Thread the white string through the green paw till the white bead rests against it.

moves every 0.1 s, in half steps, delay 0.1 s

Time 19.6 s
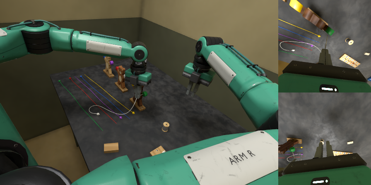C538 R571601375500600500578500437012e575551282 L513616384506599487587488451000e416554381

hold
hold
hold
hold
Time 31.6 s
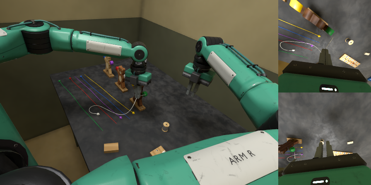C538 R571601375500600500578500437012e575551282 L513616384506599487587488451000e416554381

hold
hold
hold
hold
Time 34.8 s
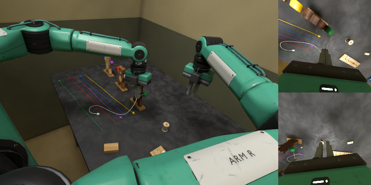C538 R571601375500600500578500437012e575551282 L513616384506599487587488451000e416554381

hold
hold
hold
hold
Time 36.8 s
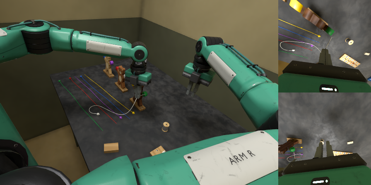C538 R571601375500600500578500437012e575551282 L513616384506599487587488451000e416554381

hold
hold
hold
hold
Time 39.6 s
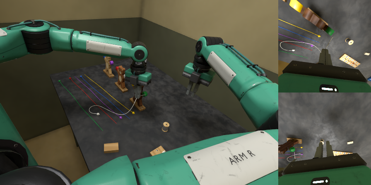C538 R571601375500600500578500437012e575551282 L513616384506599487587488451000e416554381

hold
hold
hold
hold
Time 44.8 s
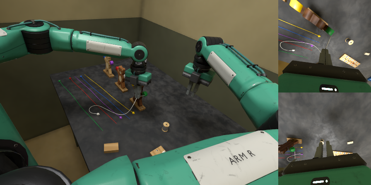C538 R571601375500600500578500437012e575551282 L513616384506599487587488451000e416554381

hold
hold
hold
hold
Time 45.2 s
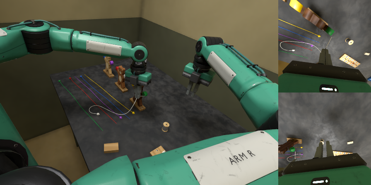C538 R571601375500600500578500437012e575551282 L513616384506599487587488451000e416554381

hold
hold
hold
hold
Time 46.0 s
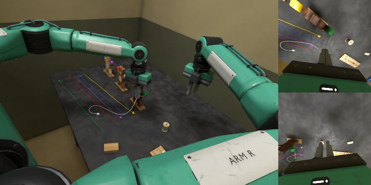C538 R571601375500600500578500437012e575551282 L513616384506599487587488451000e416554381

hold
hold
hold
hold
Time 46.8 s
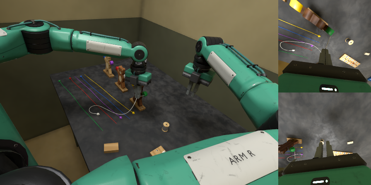C538 R571601375500600500578500437012e575551282 L513616384506599487587488451000e416554381

hold
hold
hold
hold
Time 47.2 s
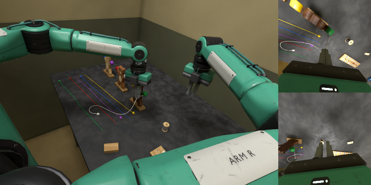C538 R571601375500600500578500437012e575551282 L513616384506599487587488451000e416554381

hold
hold
hold
hold
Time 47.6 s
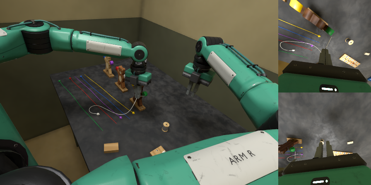C538 R571601375500600500578500437012e575551282 L513616384506599487587488451000e416554381

hold
hold
hold
hold
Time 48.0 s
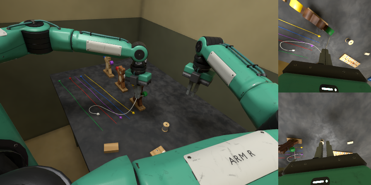C538 R571601375500600500578500437012e575551282 L513616384506599487587488451000e416554381

hold
hold
hold
hold
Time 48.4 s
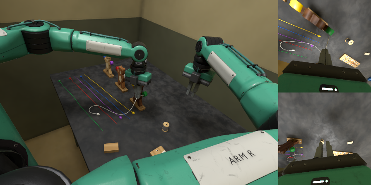C538 R571601375500600500578500437012e575551282 L513616384506599487587488451000e416554381

hold
hold
hold
hold
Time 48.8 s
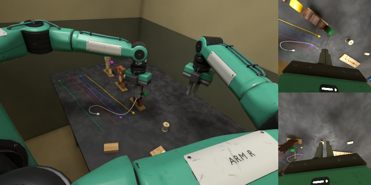C538 R571601375500600500578500437012e575551282 L513616384506599487587488451000e416554381

hold
hold
hold
hold
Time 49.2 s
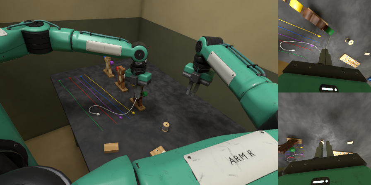C538 R571601375500600500578500437012e575551282 L513616384506599487587488451000e416554381

hold
hold
hold
hold
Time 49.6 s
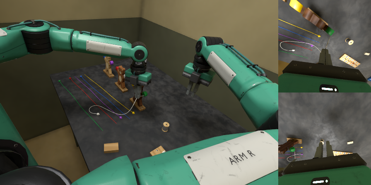C538 R571601375500600500578500437012e575551282 L513616384506599487587488451000e416554381

hold
hold
hold
hold
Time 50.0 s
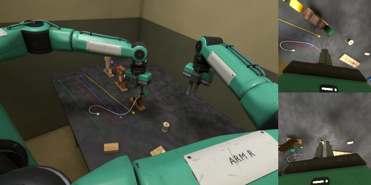C538 R571601375500600500578500437012e575551282 L513616384506599487587488451000e416554381

hold
hold
hold
hold
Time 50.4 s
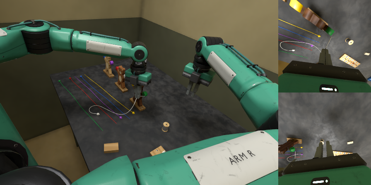C538 R571601375500600500578500437012e575551282 L513616384506599487587488451000e416554381

hold
hold
hold
hold
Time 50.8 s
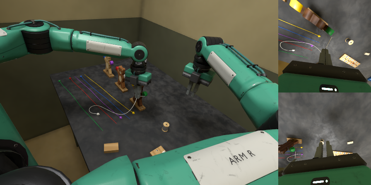C538 R571601375500600500578500437012e575551282 L513616384506599487587488451000e416554381

hold
hold
hold
hold
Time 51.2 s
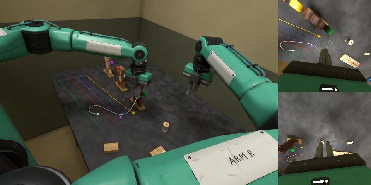C538 R571601375500600500578500437012e575551282 L513616384506599487587488451000e416554381

hold
hold
hold
hold
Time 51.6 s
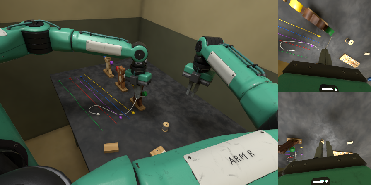C538 R571601375500600500578500437012e575551282 L513616384506599487587488451000e416554381

hold
hold
hold
hold
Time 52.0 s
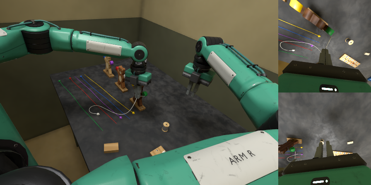C538 R571601375500600500578500437012e575551282 L513616384506599487587488451000e416554381

hold
hold
hold
hold
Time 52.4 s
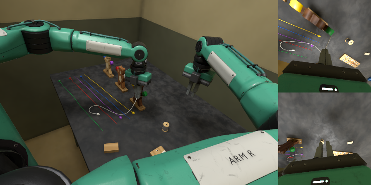C538 R571601375500600500578500437012e575551282 L513616384506599487587488451000e416554381

hold
hold
hold
hold
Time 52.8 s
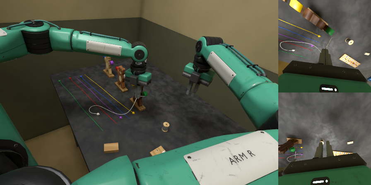C538 R571601375500600500578500437012e575551282 L513616384506599487587488451000e416554381

hold
hold
hold
hold
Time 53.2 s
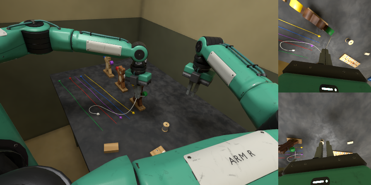C538 R571601375500600500578500437012e575551282 L513616384506599487587488451000e416554381

hold
hold
hold
hold
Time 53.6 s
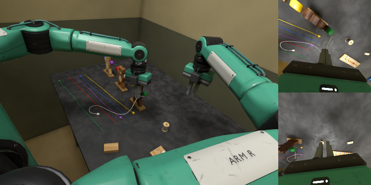C538 R571601375500600500578500437012e575551282 L513616384506599487587488451000e416554381

hold
hold
hold
hold
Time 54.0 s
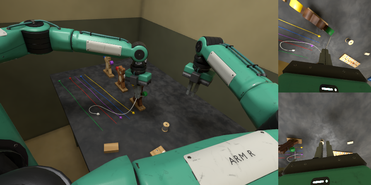C538 R571601375500600500578500437012e575551282 L513616384506599487587488451000e416554381

hold
hold
hold
hold
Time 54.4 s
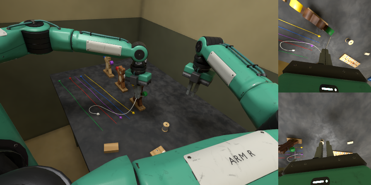C538 R571601375500600500578500437012e575551282 L513616384506599487587488451000e416554381

hold
hold
hold
hold
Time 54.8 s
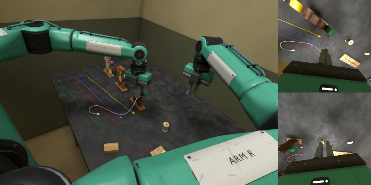C538 R571601375500600500578500437012e575551282 L513616384506599487587488451000e416554381

hold
hold
hold
hold
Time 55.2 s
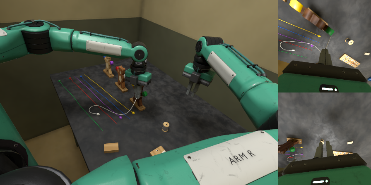C538 R571601375500600500578500437012e575551282 L513616384506599487587488451000e416554381

hold
hold
hold
hold
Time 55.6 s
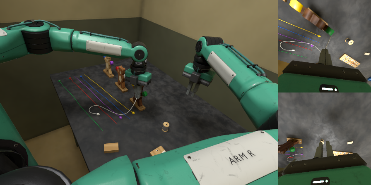C538 R571601375500600500578500437012e575551282 L513616384506599487587488451000e416554381

hold
hold
hold
hold
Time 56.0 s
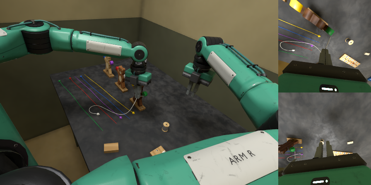C538 R571601375500600500578500437012e575551282 L513616384506599487587488451000e416554381

hold
hold
hold
hold
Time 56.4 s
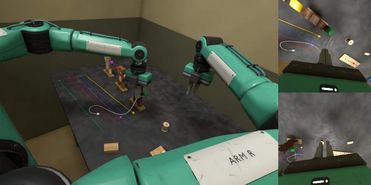C538 R571601375500600500578500437012e575551282 L513616384506599487587488451000e416554381

hold
hold
hold
L501522477504510501500
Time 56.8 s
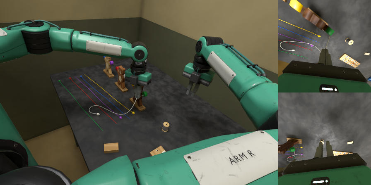C538 R571601375500600500578500437012e575551282 L513616384506599487587488451000e416554381

L507546458507522503500
L511556446509528504500e534522478
L511554446511528504500e534516478
Re497494507 L508554451511526502500
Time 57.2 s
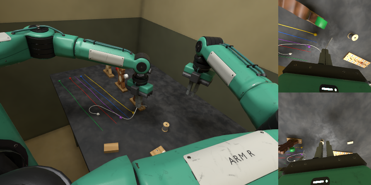C538 R571601375500600499578500437012e575551282 L515626376502600492578493438000e420557379

L507556456509524502500
R496494499502500500500 L506554460506522501500
R497502497 L503558465506518501500
L501550475504512501500
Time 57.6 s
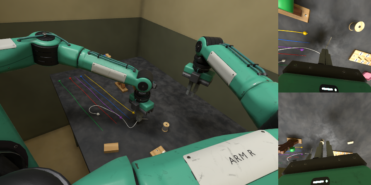C538 R571602375500600500578500437012e575550282 L517639367500600498566498425000e425561375

L501540484502506500500
L498532490502502500500
R496496499 L496524493502500500520
L497512497
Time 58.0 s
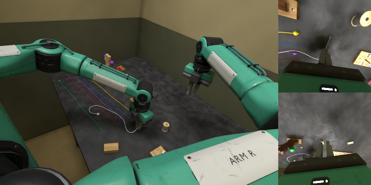C538 R571602375500600500578500437012e575551282 L518648364499600500563500422000e428566372

L498502498
hold
hold
hold
